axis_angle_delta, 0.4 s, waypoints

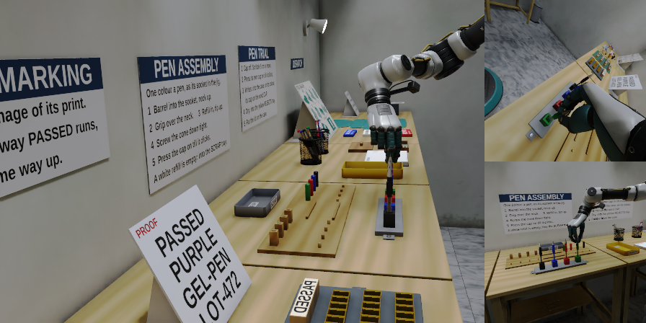R 385 -392 130, -1 0 -100, 64 77 -1, 1, tips 15 39 124, 24 54 125, 6 57 125, -10 40 62, -21 39 56. Base. Camera 1478 355 394, -62 -76 -20, -77 64 -5

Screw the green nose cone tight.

position: 0.1 0.2 0.1; rotation: 0.00 -0.01 -1.00 35.3; gripper: 0.0; thumb: 0.2 1.0 -0.3; index: -0.1 -0.5 -0.2; middle: 0.0 -0.6 -0.2; ring: 0.0 0.0 -0.3; little: 0.0 0.1 -0.3
base: 0.0 0.0 0.0
